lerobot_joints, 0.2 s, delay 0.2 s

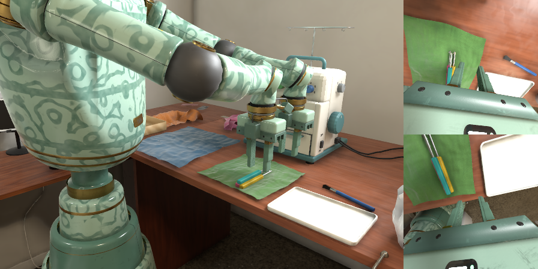R joints 73 7 -90 79 98 -100 48, 457 11 94, 1 -1 -100, 83 -55 1, 35. L joints 67 23 -74 73 96 -103 -44, 536 145 89, -1 0 -100, 84 -55 -1, 30. Torso joints 353. Base. Camera 459 -761 416, -18 93 -31, 98 19 0
{"right_j1.pos": 73.3, "right_j2.pos": 7.1, "right_j3.pos": -90.4, "right_j4.pos": 79.1, "right_j5.pos": 98.2, "right_j6.pos": -100.0, "right_j7.pos": 47.7, "right_grip.pos": 32, "left_j1.pos": 67.2, "left_j2.pos": 22.9, "left_j3.pos": -74.5, "left_j4.pos": 72.7, "left_j5.pos": 96.4, "left_j6.pos": -103.4, "left_j7.pos": -43.9, "left_grip.pos": 27, "t1.pos": 352.6, "forward.pos": 0.0, "left.pos": 0.0, "turn_left.pos": 0.0}

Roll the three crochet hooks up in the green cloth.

{"right_j1.pos": 76.7, "right_j2.pos": 8.2, "right_j3.pos": -91.4, "right_j4.pos": 83.3, "right_j5.pos": 99.9, "right_j6.pos": -100.9, "right_j7.pos": 51.2, "right_grip.pos": 32, "left_j1.pos": 68.8, "left_j2.pos": 24.8, "left_j3.pos": -73.5, "left_j4.pos": 77.8, "left_j5.pos": 97.8, "left_j6.pos": -106.5, "left_j7.pos": -39.8, "left_grip.pos": 27, "t1.pos": 315.9, "forward.pos": 0.0, "left.pos": 0.0, "turn_left.pos": 0.0}
